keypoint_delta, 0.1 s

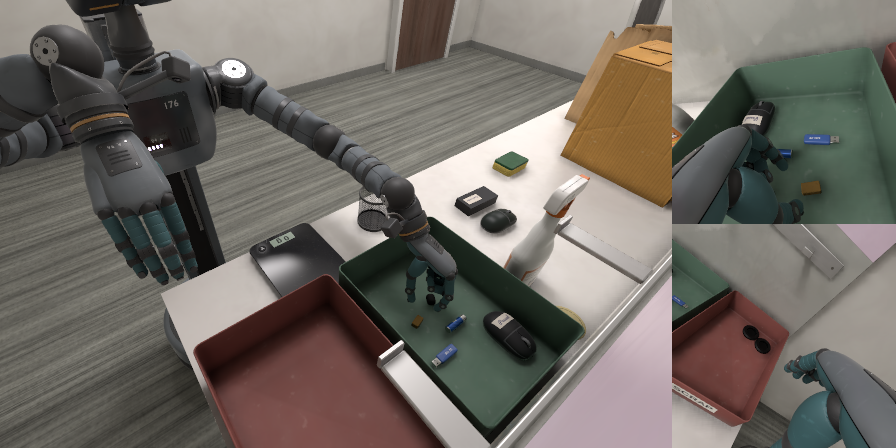R -211 324 318, 0 100 0, 59 0 -81, 96, tips 15 -12 123, 21 106 124, 4 106 125, -13 107 122, -28 104 102. L 183 583 400, -14 94 -31, -92 0 40, 22, tips 15 -21 125, 15 -72 125, 6 -44 74, -10 -40 66, -21 -39 60. Camera 634, 1 68 73, 100 -1 0

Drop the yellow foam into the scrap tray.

R500500500501501500501500500 L500500499503501498495501501t500500499i500500500m500500501r500500500l500500500
